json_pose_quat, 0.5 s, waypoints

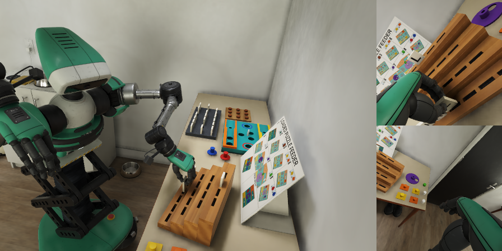R 437 -348 366, 0 0 -100, 100 0 0, 96, tips 15 -12 123, 21 106 124, 4 106 125, -13 107 122, -28 104 102. L 603 78 81, 3 20 -98, -98 -16 -7, 3, tips 15 -37 124, 23 -56 124, 6 -54 125, -10 -41 57, -21 -40 52. Base. Camera 972 -601 755, -42 77 -48, 86 51 7
{"right": {"position": [0.437, -0.348, 0.366], "rotation": [0.001, -0.707, -0.707, 0.001], "gripper": 0.096, "thumb": [0.015, -0.012, 0.123], "index": [0.021, 0.106, 0.124], "middle": [0.004, 0.106, 0.125], "ring": [-0.013, 0.107, 0.122], "little": [-0.028, 0.104, 0.102]}, "left": {"position": [0.603, 0.078, 0.081], "rotation": [0.087, -0.761, 0.640, 0.051], "gripper": 0.003, "thumb": [0.015, -0.037, 0.124], "index": [0.023, -0.056, 0.124], "middle": [0.006, -0.054, 0.125], "ring": [-0.010, -0.041, 0.057], "little": [-0.021, -0.040, 0.052]}, "base": [0.000, 0.000, 0.000]}

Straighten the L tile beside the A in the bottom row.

{"right": {"position": [0.438, -0.348, 0.366]}, "left": {"position": [0.602, 0.081, 0.084], "rotation": [0.064, -0.765, 0.641, 0.017], "gripper": 0.000, "thumb": [0.017, -0.049, 0.120], "index": [0.022, -0.051, 0.123], "middle": [0.006, -0.046, 0.121], "ring": [-0.010, -0.043, 0.056], "little": [-0.022, -0.042, 0.050]}}
